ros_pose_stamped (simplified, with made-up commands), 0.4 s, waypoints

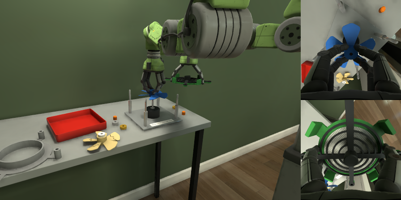R 556 -225 969, 0 0 -100, -76 -65 0, 126, tips 18 -81 142, 18 81 142, -18 82 142, -18 -81 141. L 528 23 960, 0 0 -100, -91 -42 0, 11, tips 18 14 145, 18 -13 145, -18 -13 145, -18 14 146. Base. Camera -171 519 1205, 78 -54 -32, -56 -83 2
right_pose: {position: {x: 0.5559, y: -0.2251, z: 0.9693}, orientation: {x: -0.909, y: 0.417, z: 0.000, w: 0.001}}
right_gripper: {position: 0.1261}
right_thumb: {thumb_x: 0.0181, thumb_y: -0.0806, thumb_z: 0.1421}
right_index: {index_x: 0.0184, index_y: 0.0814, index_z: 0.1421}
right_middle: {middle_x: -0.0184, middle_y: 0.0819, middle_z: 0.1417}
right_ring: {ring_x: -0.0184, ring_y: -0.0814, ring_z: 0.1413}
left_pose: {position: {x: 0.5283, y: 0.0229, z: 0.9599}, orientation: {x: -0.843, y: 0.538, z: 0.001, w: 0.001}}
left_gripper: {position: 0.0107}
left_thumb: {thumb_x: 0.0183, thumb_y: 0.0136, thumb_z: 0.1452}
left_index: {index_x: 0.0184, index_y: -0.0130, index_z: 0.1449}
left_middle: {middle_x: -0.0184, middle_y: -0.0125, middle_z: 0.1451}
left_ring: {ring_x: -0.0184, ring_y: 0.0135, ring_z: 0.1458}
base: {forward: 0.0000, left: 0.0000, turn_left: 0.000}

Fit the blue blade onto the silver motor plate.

right_pose: {position: {x: 0.5556, y: -0.2252, z: 0.9699}, orientation: {x: -0.909, y: 0.416, z: -0.002, w: -0.002}}
right_thumb: {thumb_x: 0.0170, thumb_y: -0.0618, thumb_z: 0.1489}
right_index: {index_x: 0.0194, index_y: 0.0564, index_z: 0.1501}
right_middle: {middle_x: -0.0174, middle_y: 0.0569, middle_z: 0.1497}
right_ring: {ring_x: -0.0174, ring_y: -0.0595, ring_z: 0.1483}
left_pose: {position: {x: 0.5282, y: 0.0230, z: 0.9602}, orientation: {x: -0.843, y: 0.538, z: 0.000, w: 0.001}}
left_gripper: {position: 0.0000}
left_thumb: {thumb_x: 0.0187, thumb_y: 0.0087, thumb_z: 0.1433}
left_index: {index_x: 0.0194, index_y: -0.0019, index_z: 0.1401}
left_middle: {middle_x: -0.0174, middle_y: -0.0034, middle_z: 0.1412}
left_ring: {ring_x: -0.0174, ring_y: 0.0015, ring_z: 0.1405}
